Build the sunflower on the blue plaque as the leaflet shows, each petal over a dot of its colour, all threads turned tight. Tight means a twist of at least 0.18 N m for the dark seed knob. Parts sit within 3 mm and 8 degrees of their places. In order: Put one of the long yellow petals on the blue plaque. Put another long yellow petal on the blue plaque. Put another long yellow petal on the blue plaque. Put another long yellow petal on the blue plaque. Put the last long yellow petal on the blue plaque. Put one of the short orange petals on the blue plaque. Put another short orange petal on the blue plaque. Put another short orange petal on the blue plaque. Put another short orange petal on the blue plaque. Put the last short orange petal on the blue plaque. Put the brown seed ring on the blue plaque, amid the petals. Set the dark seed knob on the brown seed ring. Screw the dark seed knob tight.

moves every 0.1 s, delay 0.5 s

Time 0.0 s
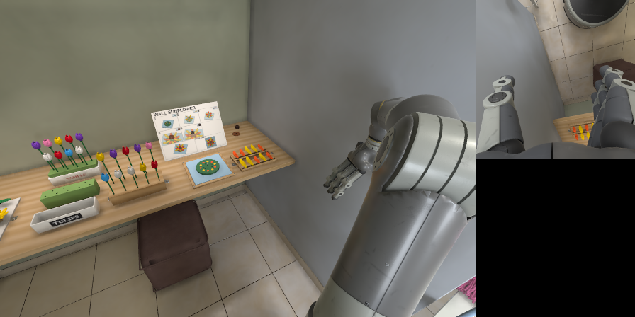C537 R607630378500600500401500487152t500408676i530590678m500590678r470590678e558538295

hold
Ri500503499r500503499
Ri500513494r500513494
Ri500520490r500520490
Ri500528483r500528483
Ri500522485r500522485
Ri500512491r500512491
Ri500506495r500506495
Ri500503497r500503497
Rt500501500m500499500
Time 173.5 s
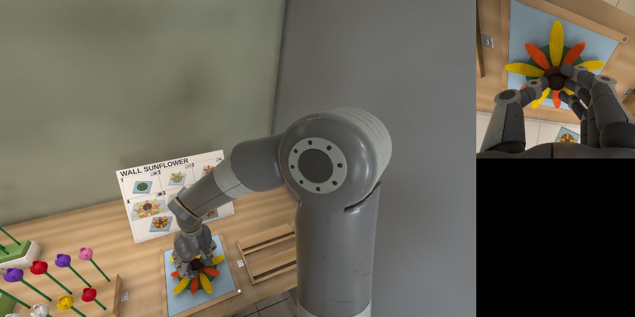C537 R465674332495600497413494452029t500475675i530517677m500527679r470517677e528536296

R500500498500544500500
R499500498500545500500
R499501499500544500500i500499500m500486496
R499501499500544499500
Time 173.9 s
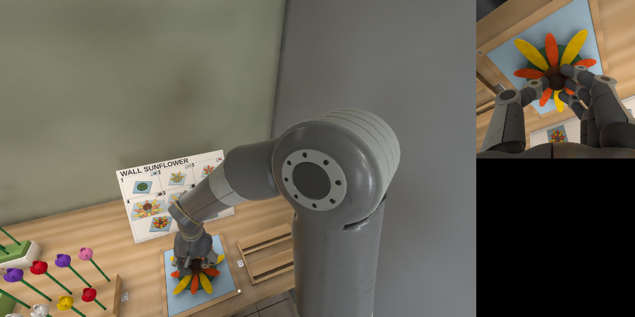C537 R465674331494600501403494524028t500476675i530517677m500527679r470517677e525535290

R499501499500545499500
R499501499500546500500
R499500499500546500500
R499500500500547500500
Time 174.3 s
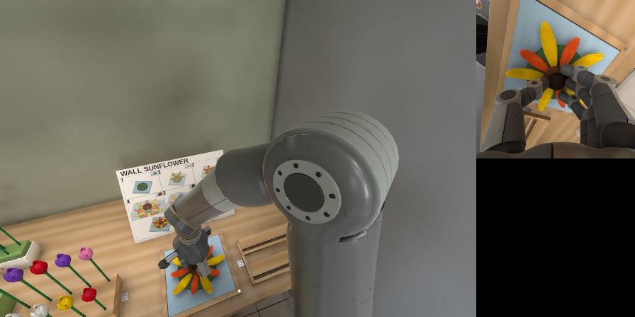C537 R465674331496600504440494580028t500476675i530517677m500528679r470516676e522534286

R499501500500549500500
R499501500500550500500
R500500501500552500500
R500500501500553500500
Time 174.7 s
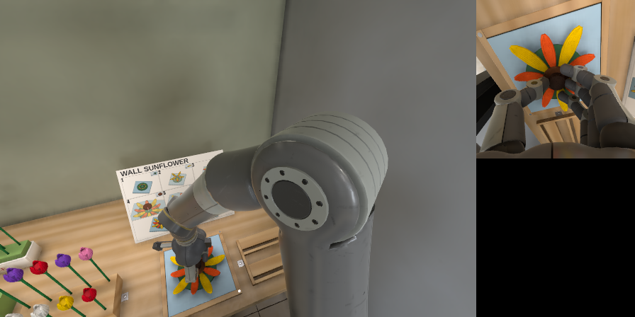C537 R464674331500600506504494600028t500476675i530516677m500528679r470516676e519534285

R500501501500554500500
R500501501500555500500
R501501501500556500500
R501501501500554500500
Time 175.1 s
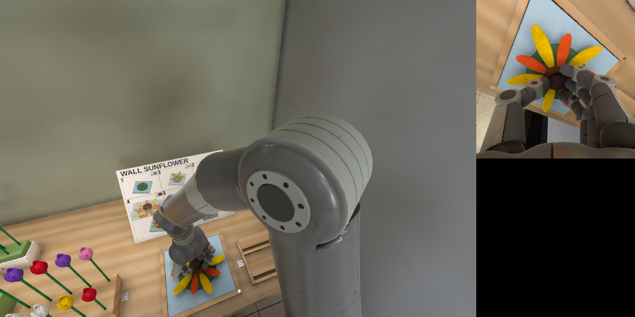C537 R464674331504600504571494570028t500476675i530516677m500528679r470516676e516535285

R501500500500547500500
R501501500500537500500
R501501500500520500500
hold
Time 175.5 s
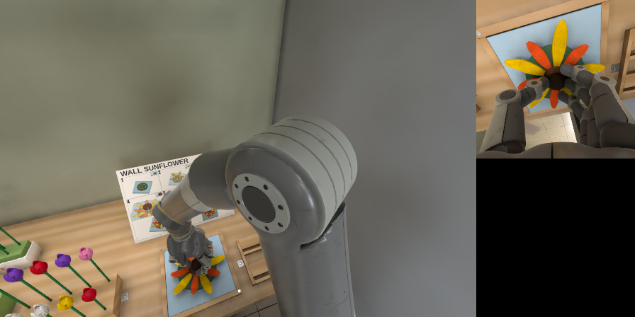C537 R463674331506600500600494496028t500476675i530516677m500527679r470516676e513536286

hold
Rt500508498
Rt500504499m500494499
Rt500499500m500501500
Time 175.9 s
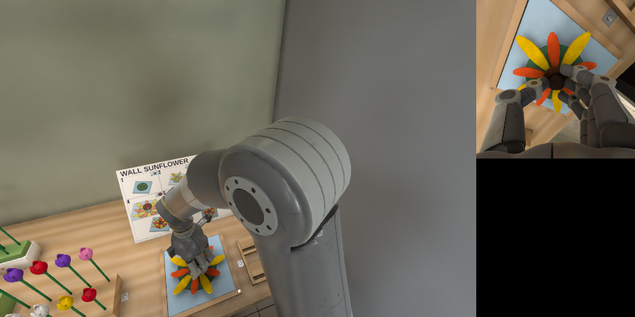C537 R464674332505600496572494431028t500475675i530516677m500527679r470516676e511536285

Rt500498500i500502500m500502500r500502500
Rt500497500i500504500m500503500r500504500
Rt500496500i500505500m500504500r500505500
Rt500492500i500512501m500506500r500512501
Rt500491500i500511501m500503499r500511501
Rt500496500i500509501m500501499r500509501
hold
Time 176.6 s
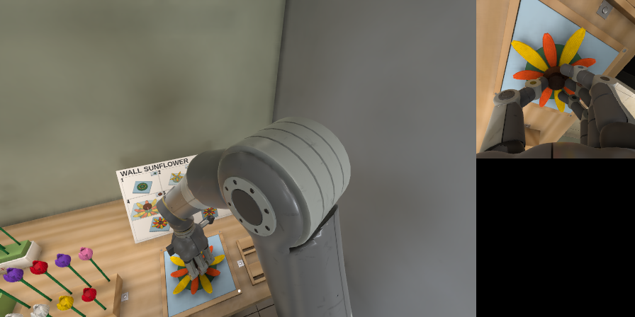C537 R464674332504600496569494428032t500473675i530517677m500528679r470517676e511536285

Ri500503500m500499500
R501499500500488501500r500502500
R503499500500471501500i500501500
R502500501500458500500e506500504
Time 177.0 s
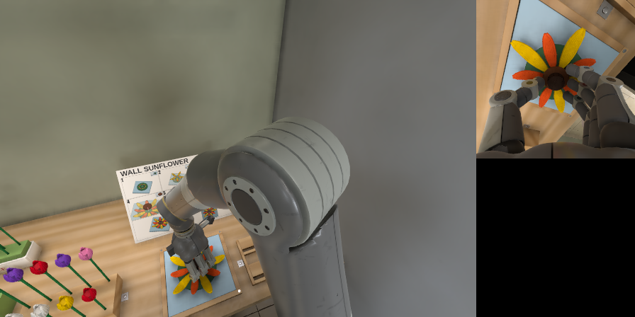C537 R464675332504600496569494428044t500466676i530528678m500533678r470528677e511536286

R500500501500450500500
R499500500500446500500
R498500499500444500500
R499500499500445500500
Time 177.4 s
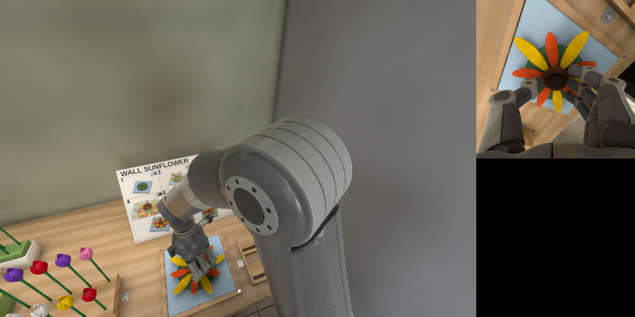C537 R464674332504600497578495438043t500465676i530532678m500532678r470531678e512536285

R499500499500447500500
R499499499500448500500
R500500498500449500500
R500500498500450500500
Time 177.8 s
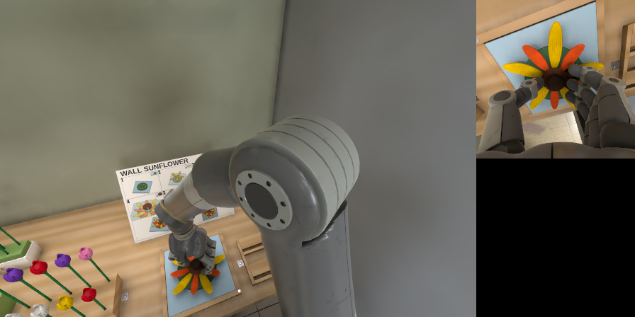C537 R464674332505600500600495500043t500465676i530532678m500532678r470532678e514536286

R500500499500451500500
R500500499500452500500
R501500498500453500500
R501499498499454500500
